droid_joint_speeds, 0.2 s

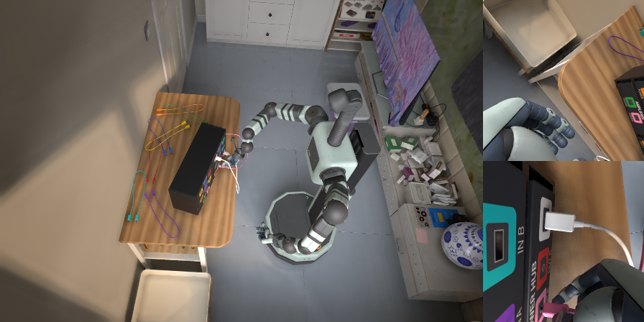R joints 54 43 111 101 51 45 97, 570 -158 51, 91 30 -29, -24 -20 -95, 0, tips 4 36 102, 13 51 106, 6 38 53, -8 36 47. L joints 154 38 -41 120 -43 -22 52, 416 305 220, 28 -94 -19, -43 -30 85, 24, tips 12 -21 104, 18 -58 106, 3 -57 105, -10 -58 102. Torso joints 715. Base. Camera 637 867 1658, -10 -54 -83, -99 9 5

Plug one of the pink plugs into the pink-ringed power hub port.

[0.00, 0.00, 0.00, -0.01, 0.00, 0.00, 0.00, 1.00, 0.000, 0.000, 0.000, 0.000, 0.000, 0.000, 0.000, 0.000, 0.000, 0.000, 0.000, 0.000, 0.00, 0.00, 0.00, 0.00, 0.00, 0.00, 0.00, 0.71, 0.000, 0.000, 0.000, 0.000, 0.000, 0.000, 0.000, 0.000, 0.000, 0.000, 0.000, 0.000, 0.000, 0.000, 0.000, 0.00]
